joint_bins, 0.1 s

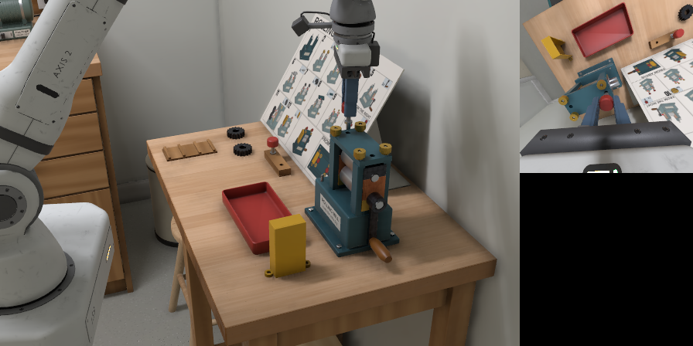R joints -24 31 82 0 67 -154, 602 239 1091, 0 0 -100, 5 100 0, 24. Torso joints 528. Base. Camera 396 -794 1551, 4 87 -49, 100 -6 -3

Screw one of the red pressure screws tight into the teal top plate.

128 128 129 128 127 128 0 128 128 128 128
